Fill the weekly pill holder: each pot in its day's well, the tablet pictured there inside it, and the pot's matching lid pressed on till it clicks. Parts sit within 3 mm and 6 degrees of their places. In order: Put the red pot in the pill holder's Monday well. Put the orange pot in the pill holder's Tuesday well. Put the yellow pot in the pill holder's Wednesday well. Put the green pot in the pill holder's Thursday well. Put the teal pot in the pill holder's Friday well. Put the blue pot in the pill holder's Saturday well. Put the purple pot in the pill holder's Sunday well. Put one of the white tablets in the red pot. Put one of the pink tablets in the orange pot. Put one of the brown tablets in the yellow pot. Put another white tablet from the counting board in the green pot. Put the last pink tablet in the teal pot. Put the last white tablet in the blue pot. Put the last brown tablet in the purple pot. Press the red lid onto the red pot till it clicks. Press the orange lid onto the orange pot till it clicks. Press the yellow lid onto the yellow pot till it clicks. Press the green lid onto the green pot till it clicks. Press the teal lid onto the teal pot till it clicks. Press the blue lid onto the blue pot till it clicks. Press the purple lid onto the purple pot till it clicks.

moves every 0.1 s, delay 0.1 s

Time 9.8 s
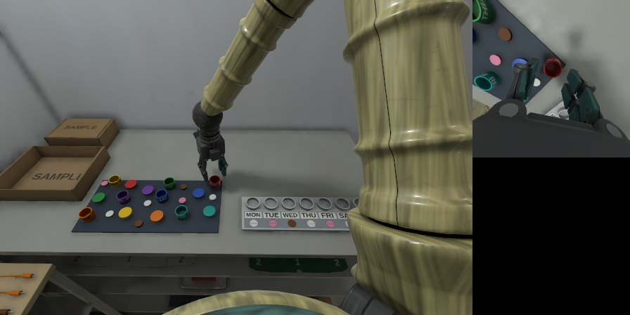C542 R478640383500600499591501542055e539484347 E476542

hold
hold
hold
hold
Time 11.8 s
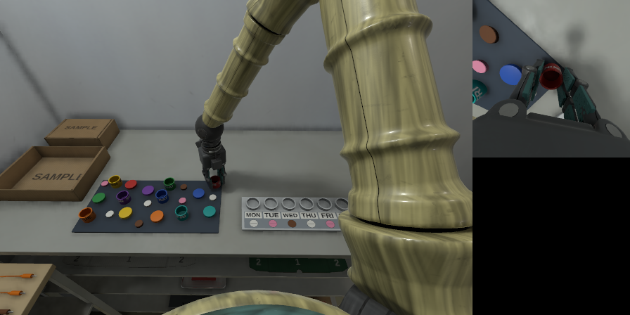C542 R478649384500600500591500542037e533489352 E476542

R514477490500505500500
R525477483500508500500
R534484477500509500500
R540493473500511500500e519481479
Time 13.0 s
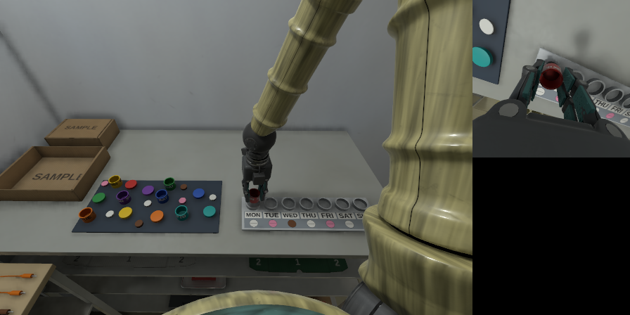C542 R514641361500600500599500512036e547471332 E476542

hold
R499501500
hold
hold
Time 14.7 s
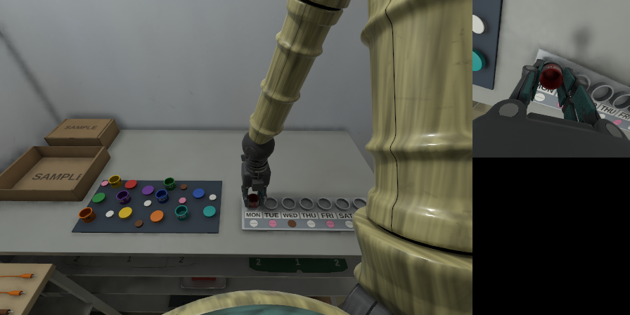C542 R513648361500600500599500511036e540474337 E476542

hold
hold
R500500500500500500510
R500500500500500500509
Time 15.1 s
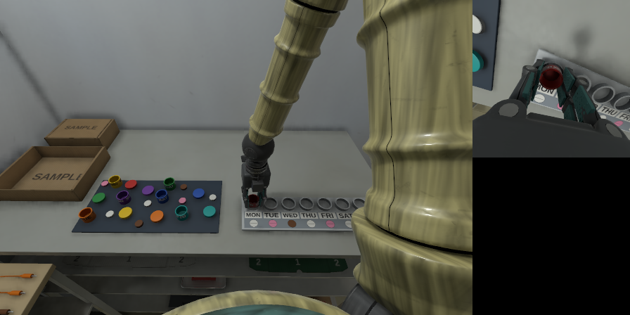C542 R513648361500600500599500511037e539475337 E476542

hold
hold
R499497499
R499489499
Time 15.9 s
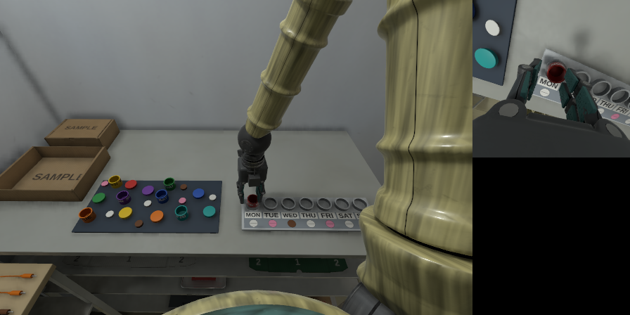C542 R508641361499600500599501511046e543471333 E476542

R452498496
R447500495
R447500495
R448500494
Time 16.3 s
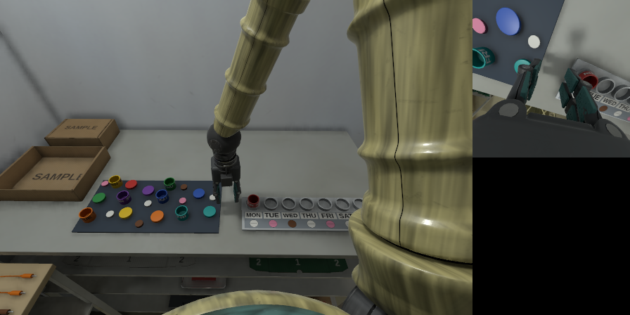C542 R488640358500600500599500511046e531471331 E476542

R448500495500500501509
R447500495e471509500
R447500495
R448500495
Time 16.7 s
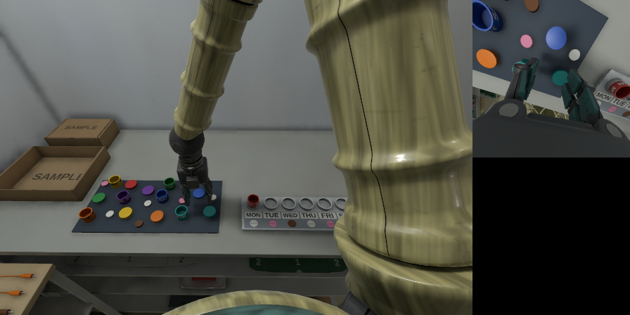C542 R465640356500600500599500511055e516474330 E476542

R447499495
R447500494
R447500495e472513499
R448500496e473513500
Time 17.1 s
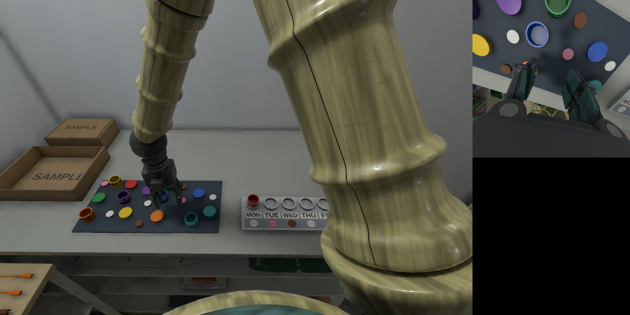C542 R442640353500600500599500511055e502478328 E476542

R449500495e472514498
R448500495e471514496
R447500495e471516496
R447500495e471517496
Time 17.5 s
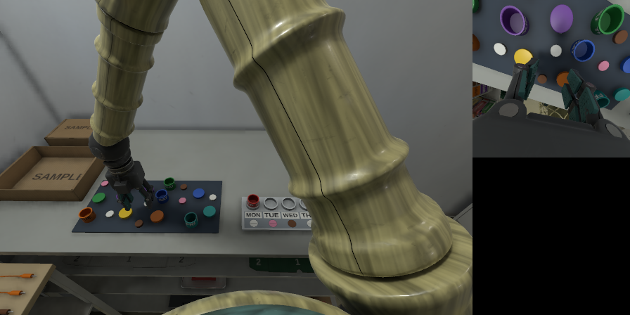C542 R419640351500600500599500511055e489484327 E476542

R448500495e472517495
R448499495e472518495
R449499495e474521499
R452500495e483525511
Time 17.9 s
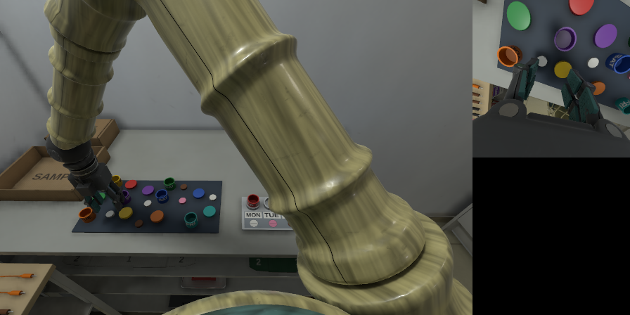C542 R395639348500600500599500511055e476492325 E476542

R457502496e489527518
R465503498e489524514
R474505498e490520510
R485507498e494515509
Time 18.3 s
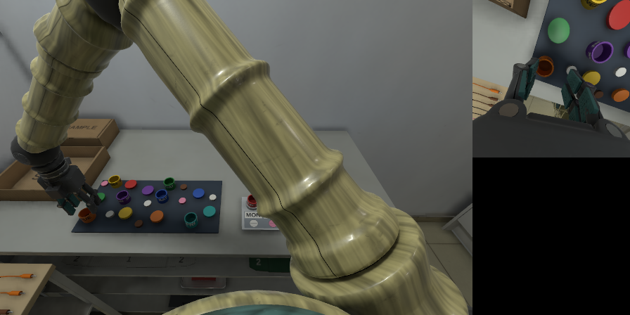C542 R378640346500600500599500511055e469503329 E476542

R494508499500500500500e498510507
Re500505504
hold
R500499499
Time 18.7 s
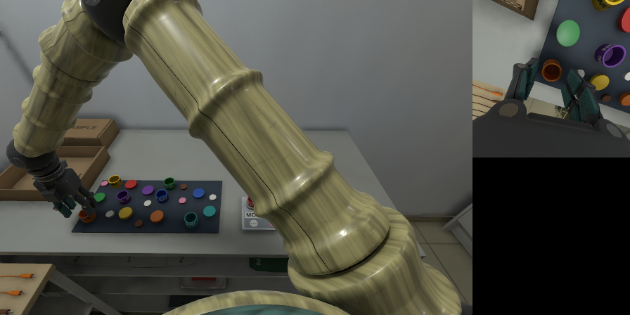C542 R375643346500600500599500511055e467508332 E476542

hold
hold
hold
hold
R501508501
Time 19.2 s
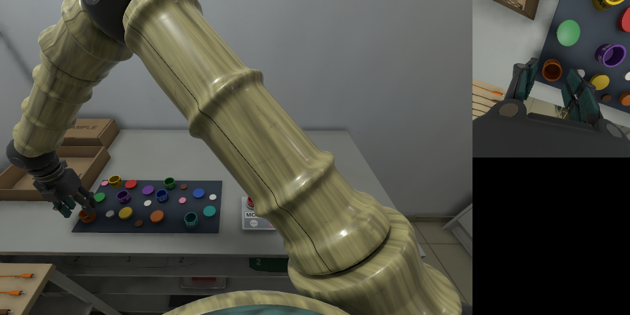C542 R375643346500600500599500511055e468508332 E476542

R501517502e499513510
R500518502e500516514
R500513501e501512511
R500506500e501505505
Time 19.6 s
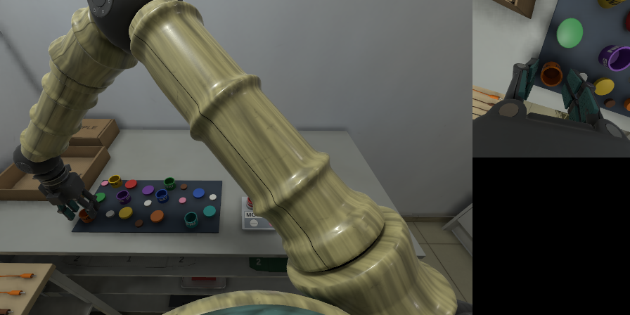C542 R375648347500600500599500511055e467512336 E476542

Re500502502
hold
R500500500500500500476
hold
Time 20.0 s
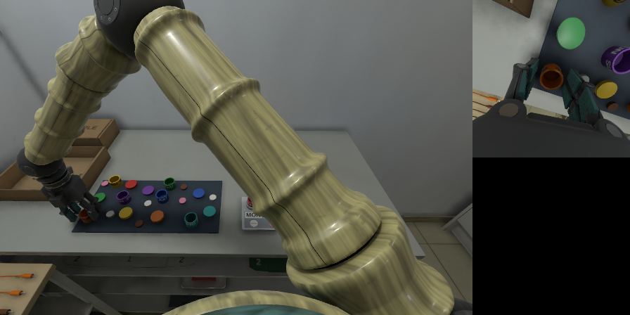C542 R375650347500600500599500511055e467514337 E476542

hold
hold
R500498500
R501490500
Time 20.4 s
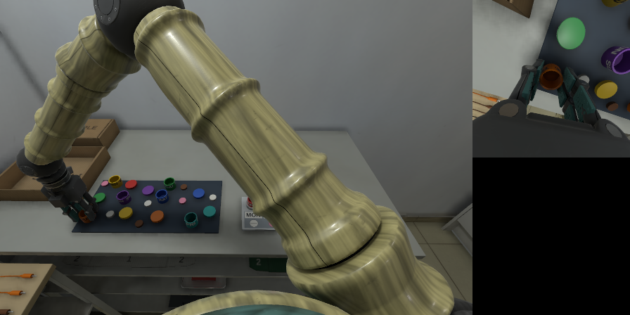C542 R375650347500600500599500511038e467514337 E476542

R504480500500500500490
R514472500
R525471501e527473501
R539480503e533474506
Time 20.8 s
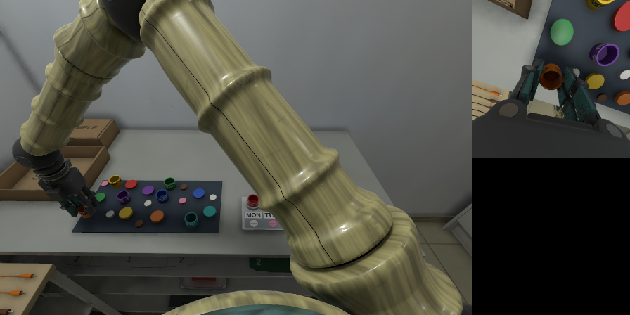C542 R380641347500600500599500511038e471508336 E476542

R550492505e535476507
R554498505e535478506
R554500504e535480506
R554500504e534481505
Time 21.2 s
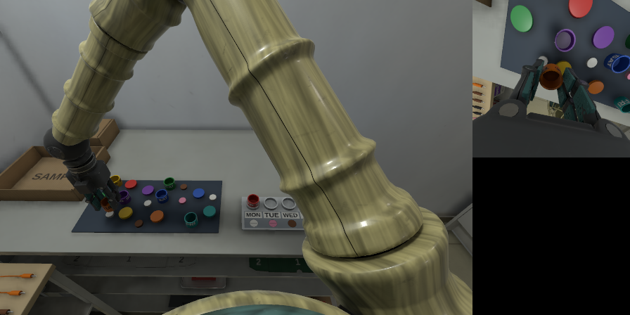C542 R401637349499600500599501511038e486496338 E476542

R555500505e534482504
R555500505e535483503
R554500504e535484503
R554500504e535485502
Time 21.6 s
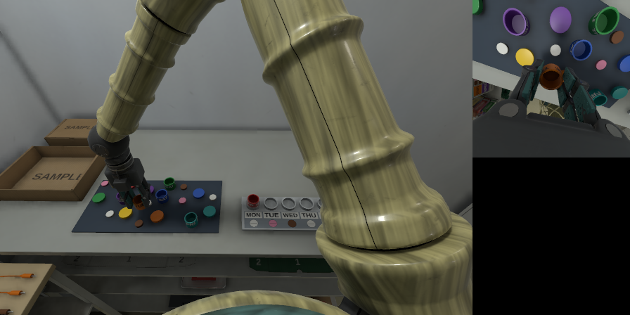C542 R425637351499600500599501511038e501488340 E476542

R554500504e535486501
R554500504e535487500
R554500504e536488499
R554500505e536489499
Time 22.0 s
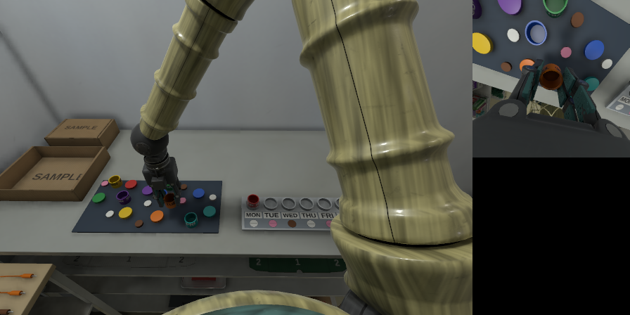C542 R449637354499600500599501511038e517482341 E476542

R554500505e537490498
R553499505e537491497
R553500504e538492497
R554500504
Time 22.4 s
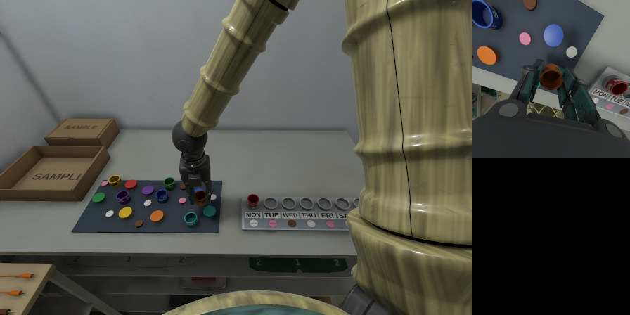C542 R472637356499600500599501511038e534478340 E476542

R554500504
R554500504e541495494
R553499505
R554500505
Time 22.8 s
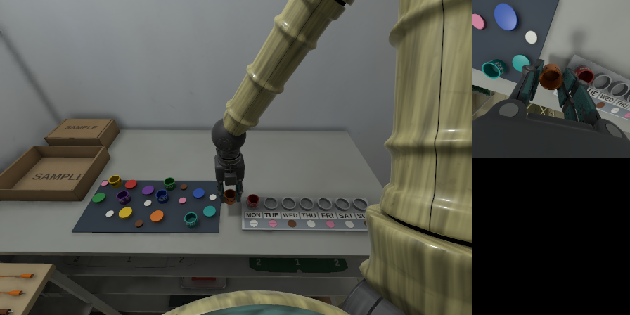C542 R496637358499600500599501511038e552475338 E476542

R553500505e544499491
R550501505e544501491
R547503504500500499500e536502491
R536508503
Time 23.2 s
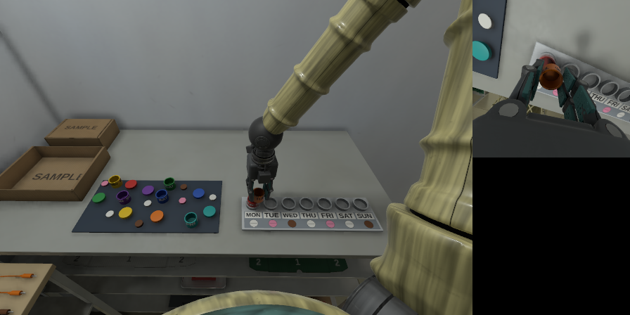C542 R519638360499600500599501511038e572476335 E476542

R524513503
R512514503
R503511502
R500505500
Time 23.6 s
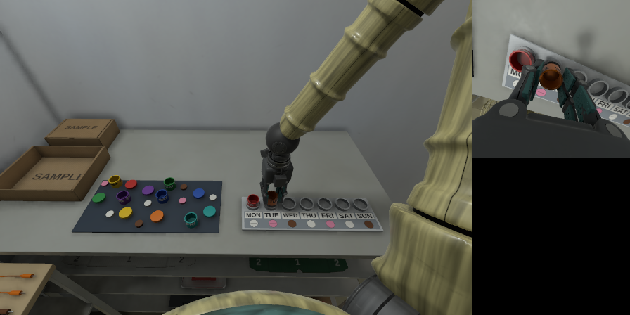C542 R528643361500600500599500511038e577477335 E476542

hold
R500500500
hold
hold
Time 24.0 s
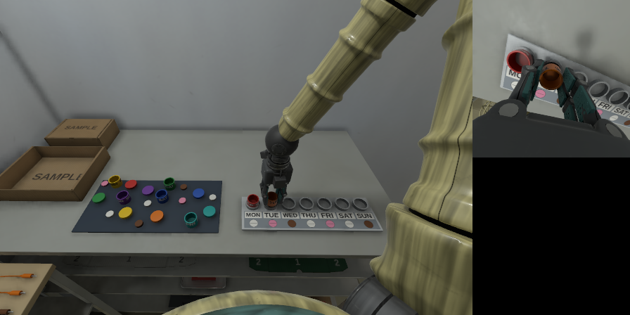C542 R528644361500600500599500511038e574477337 E476542

hold
hold
hold
hold
R499501500
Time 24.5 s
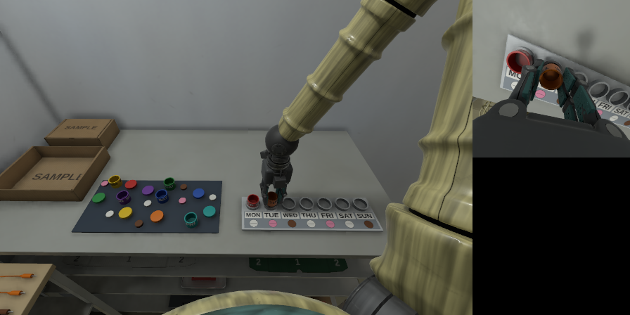C542 R528644361500600500599500511038e574477337 E476542

R499503500
R500505500
R500505500
R500504500
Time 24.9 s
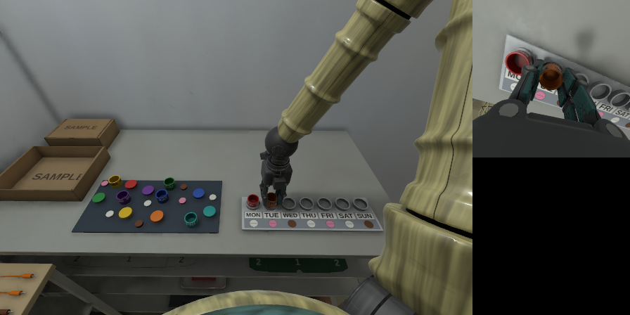C542 R528646361500600500599500511038e573478338 E476542

R500504500
R500505500
R499505500
hold
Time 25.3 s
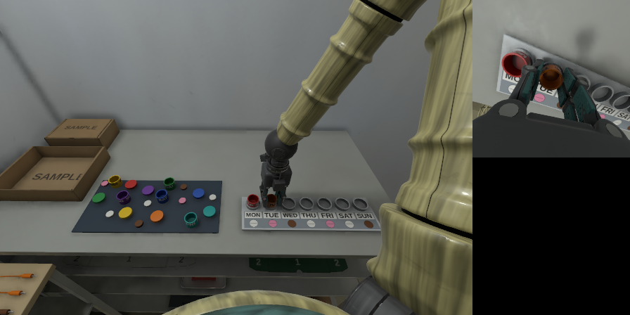C542 R528648361500600500599500511038e570479339 E476542

hold
hold
hold
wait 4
R500500500500500500510
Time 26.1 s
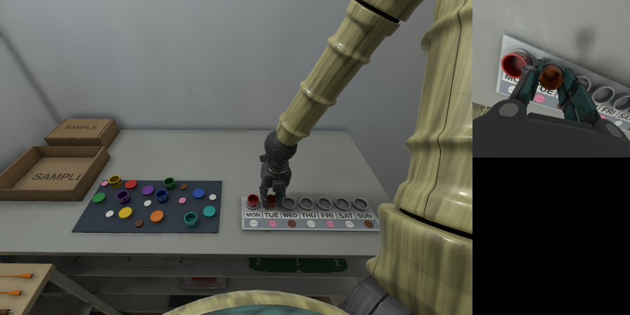C542 R528648361500600500599500511038e569479340 E476542

R500500500500500500507
hold
hold
hold
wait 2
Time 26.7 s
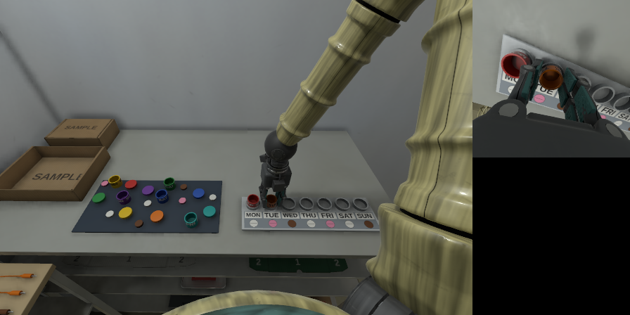C542 R528648361500600500599500511045e569479340 E476542

hold
R499495499
R499486499
R496477500
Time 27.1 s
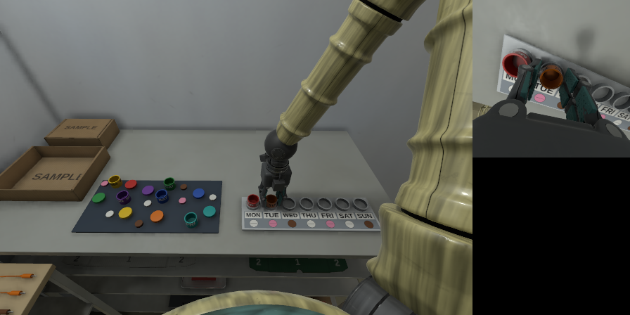C542 R528647361500600500599500511045e570479339 E476542

R490473501
R479477503e512496490
R466488506e492500504
R456497508
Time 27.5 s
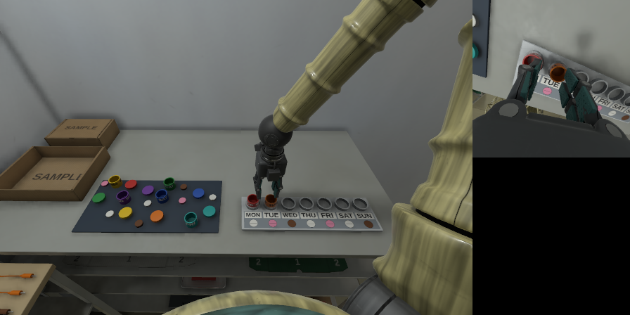C542 R521636363500600500599500511045e577475333 E476542

R449500508
R446500508e463506516
R447499508e465508515
R447500509500500501509e465508514
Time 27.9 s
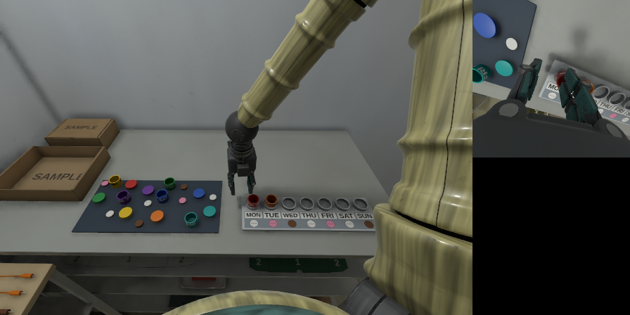C542 R499636366501600500599499511045e562477339 E476542

R446500509e464509513
R446500509e465510512
R447500509e465511511
R447500509e465512510
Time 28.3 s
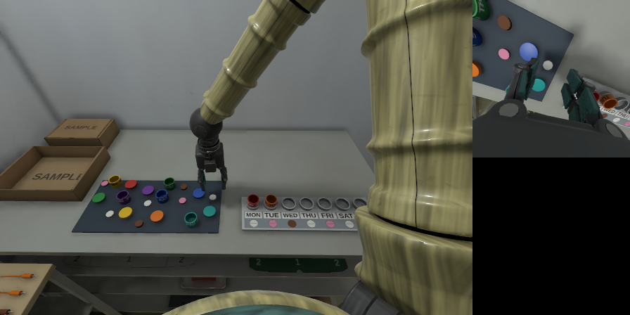C542 R476636369500600500599500511054e545481345 E476542

R446500509e466512509
R446500509e466513508
R447500509e466514507
R447500508e466515506
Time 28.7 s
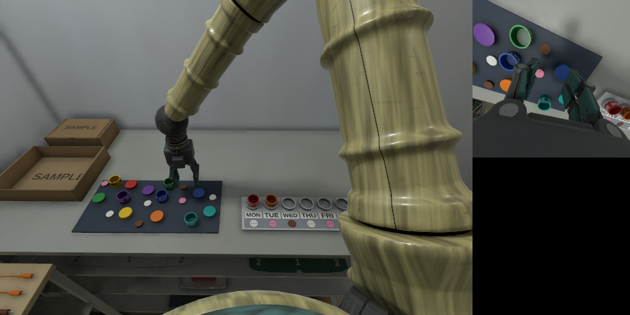C542 R452636373500600499599500511054e529486348 E476542

R447500509e466516505
R447500509e466517505
R447500509e466518504
R447500509e466519503
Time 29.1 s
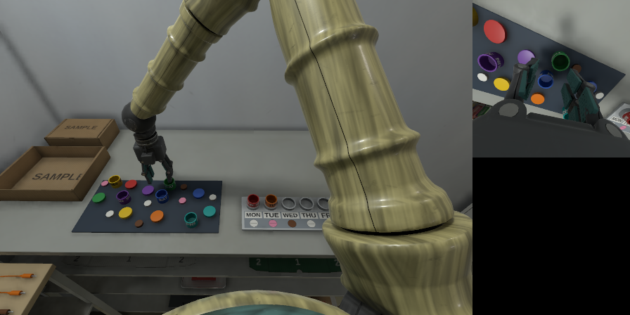C542 R429636376500600499599500511054e514494351 E476542

R447500508e466520502
R446500508e465522501
R447500509e465523500
R449500509e466524499
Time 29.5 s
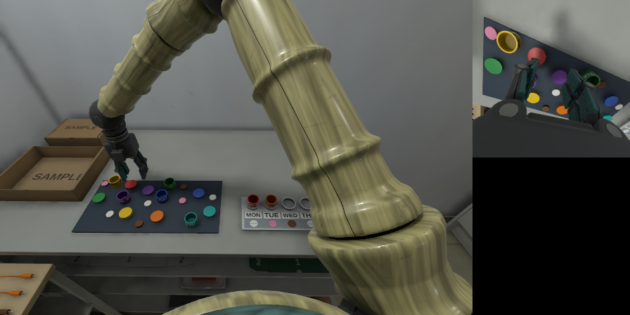C542 R405636380500600499599500511054e498503352 E476542

R452500508e468524498
R460503506e472523498
R471510505e478521499
R483515504e485517500
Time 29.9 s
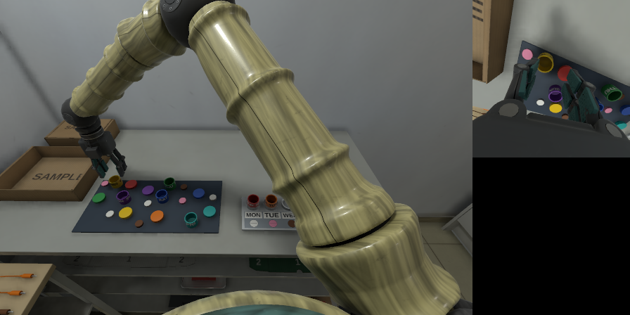C542 R386637383500600499599500511054e484514351 E476542

R493514502e492511501
R498510500e497505501
R500504500e499501500
hold
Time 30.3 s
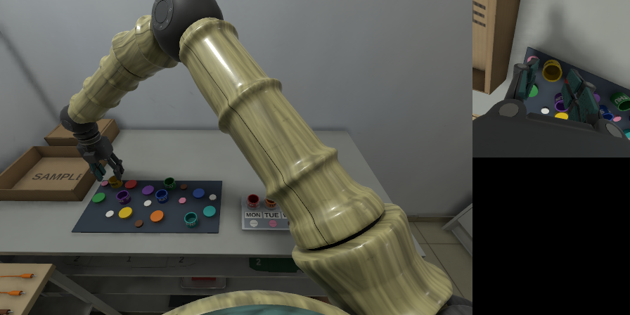C542 R383643383500600499599500511054e480520352 E476542

hold
R501505500
R501510500
R501513500
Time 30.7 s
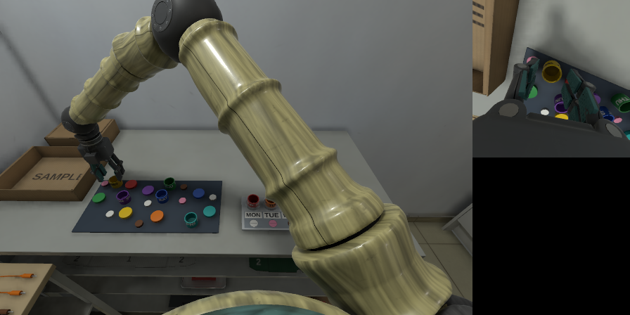C542 R383644384500600500599500511054e479520352 E476542

R500513500
R500511499
R500507500
R500503500
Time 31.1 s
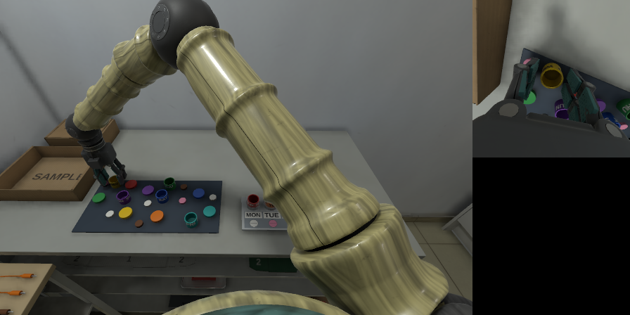C542 R383650383500600499599500511054e478523352 E476542

hold
R501500500501500500476
hold
R500499500500500500500
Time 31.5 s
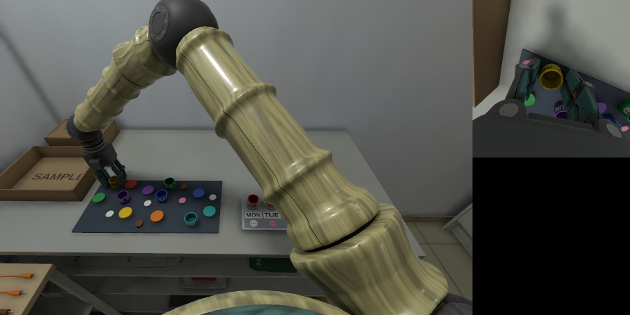C542 R383650384500600500599500511042e477523352 E476542

hold
R500498500e503501503
R501490499500500500491
R503481499
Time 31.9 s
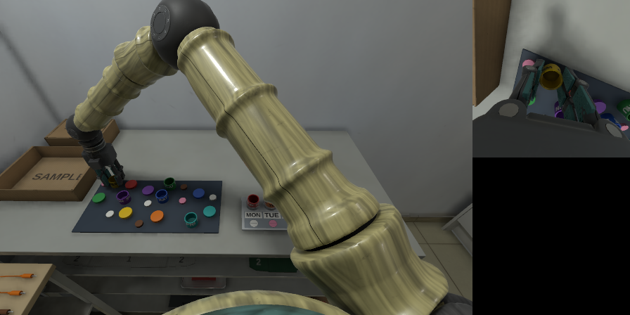C542 R383649383500600500599500511036e478523352 E476542

R512472498
R523470496
R537479494e532470501
R548491492e536473503
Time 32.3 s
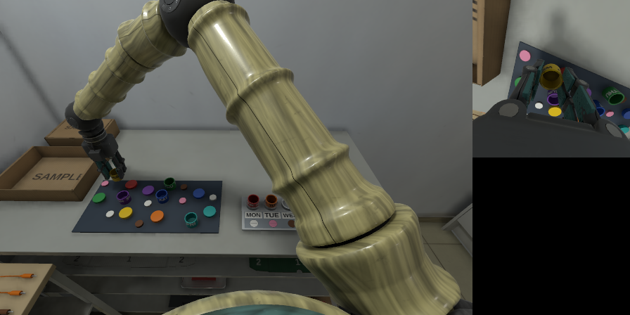C542 R390638383499600501599501511036e484514351 E476542

R553498492e537475502
R554499492e536477501
R554500492e535479501
R553500492e534480500
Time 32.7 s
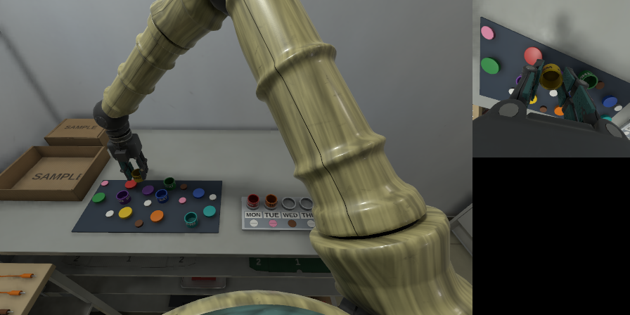C542 R413637379499600500599501511036e500502352 E476542

R553500492e534481498
R553500492e534482497
R553500492e534484497
R553500492e534485496
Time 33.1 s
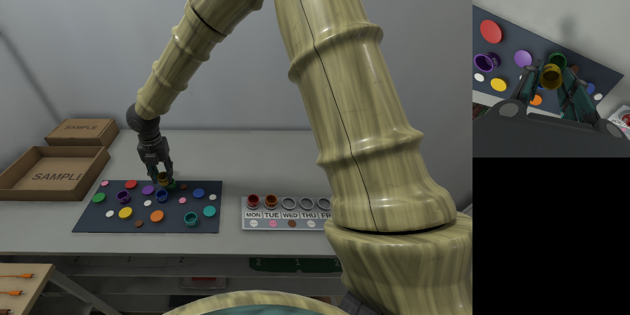C542 R437637376499600500599501511036e516493351 E476542

R553500492e535485495
R553500492e535486494
R553500492
R552500492
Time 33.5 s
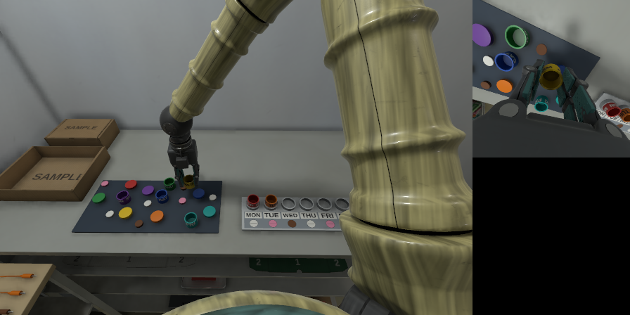C542 R460637373499600500599501511036e531486349 E476542

R552500492e536489492
R552500491
R553500491
R552499492e538492489
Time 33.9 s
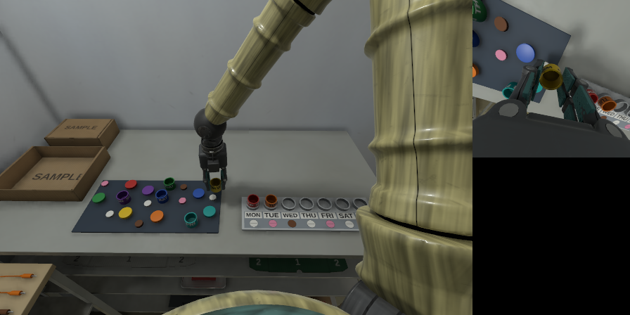C542 R483637369499600500599501511036e547481345 E476542

R552499492
R553500492
R553500492
R552500492499500499500e541497486
